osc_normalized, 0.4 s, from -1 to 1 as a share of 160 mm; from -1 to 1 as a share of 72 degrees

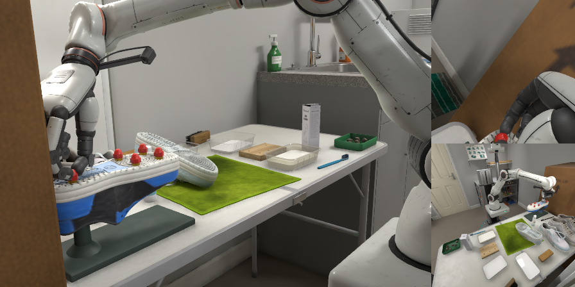R 505 452 855, -6 10 -99, -47 87 12, 1, tips 24 49 155, 26 82 156, 9 62 102, -14 58 90, -30 56 82. Base. Camera -112 767 1072, 66 -71 -24, -74 -67 -3

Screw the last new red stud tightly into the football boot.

[0.006, -0.006, 0.000, 0.004, 0.000, -0.163, 1.00, 0.000, 0.000, 0.000, 0.000, 0.000, 0.000, 0.000, 0.000, 0.000, 0.000, 0.000, 0.000, 0.000, 0.000, 0.000, 0.000, 0.000, 0.000]
